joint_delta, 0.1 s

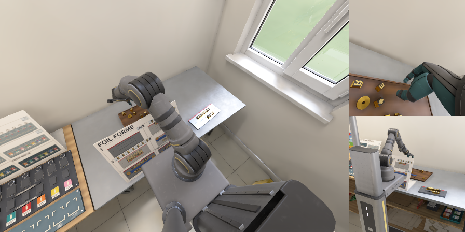R joints -10 44 5 90 -59 35 95, 592 59 117, -1 0 -100, 82 -57 -1, 13, tips 13 21 105, 13 57 106, 6 36 62. Torso joints 588. Base. Head -34 58. Camera -3 120 766, 44 -30 -84, -57 -82 0

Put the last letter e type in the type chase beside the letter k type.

R453611480407490517566501t500500500i500500500m500500500
